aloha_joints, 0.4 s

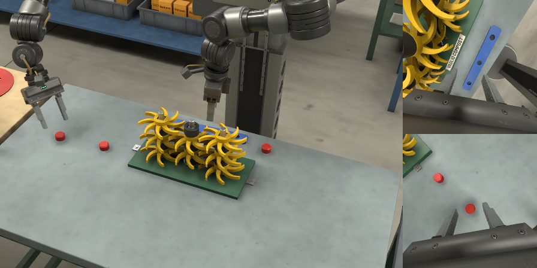R joints 87 59 -110 76 -43 22 -125, 590 -448 918, 27 42 -87, 85 -53 0, 57. L joints 99 1 -108 106 -67 2 -64, 434 1 967, 1 -6 -100, -98 -20 0, 57. Torso joints 792. Base. Camera 1608 386 1932, -72 -25 -65, -34 94 1
[1.731, 0.023, -1.885, 1.853, -1.174, 0.043, -1.124, 0.52, 1.520, 1.038, -1.923, 1.328, -0.752, 0.392, -2.175, 0.52, 0.792, 0.000, 0.000, 0.000]

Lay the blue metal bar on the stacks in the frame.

[1.647, -0.093, -1.959, 1.808, -1.165, -0.020, -1.239, 0.52, 1.520, 1.038, -1.923, 1.330, -0.753, 0.391, -2.174, 0.52, 0.792, 0.000, 0.000, 0.000]
